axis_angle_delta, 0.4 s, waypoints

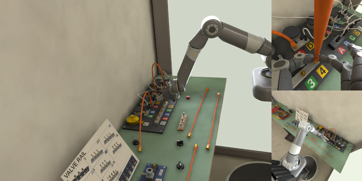R 718 -68 77, 50 -56 -66, -73 -68 2, 9, tips 0 -19 158, 30 95 176, 0 13 160, -30 95 176. Base. Camera 273 1548 1019, 33 -82 -46, -94 -32 -12

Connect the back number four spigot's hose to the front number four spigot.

position: 0.0 0.0 -1.1; rotation: -0.50 -0.86 0.06 0.7; gripper: 0.0; thumb: 0.0 2.5 -1.7; index: 0.0 -0.1 0.1; middle: 0.0 -3.9 -3.5; ring: 0.0 0.0 0.0
base: 0.0 0.0 0.0
